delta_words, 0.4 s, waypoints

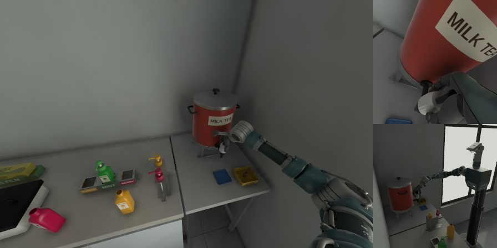R 213 529 510, -1 100 -1, 4 1 100, 32, tips 12 22 124, 25 69 126, 7 68 125, -10 42 56, -22 41 52. Base. Camera 724, 0 59 81, 100 0 0

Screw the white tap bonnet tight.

R left 1 down 1 near 2 cw 37 tipright 1 close 15t509541483i496477492m498478490r500500500l500500500 B500500500
